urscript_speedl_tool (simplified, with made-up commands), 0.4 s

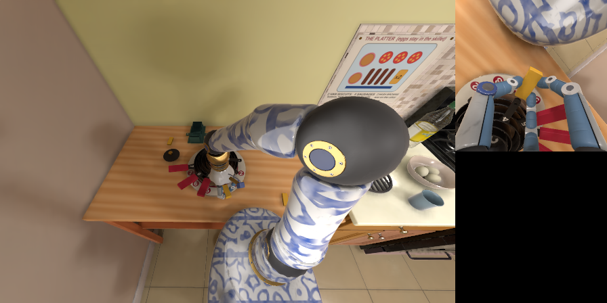R -12 584 259, 9 98 -17, -95 3 -30, 25, tips 0 -24 147, 17 9 145, -16 10 145. Base. Head 0 52. Camera 707, 0 78 62, 100 0 0

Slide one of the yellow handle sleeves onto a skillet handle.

speedl(in_tool([-0.050, 0.003, 0.000, 0.02, -0.01, 0.02]), a=5)
rq_move(237)
set_thumb([0.000, 0.000, 0.000])
set_index([0.000, 0.000, 0.000])
set_middle([0.000, 0.000, 0.000])
set_base([0.000, 0.000, 0.000])
set_head([0.00, 0.00])
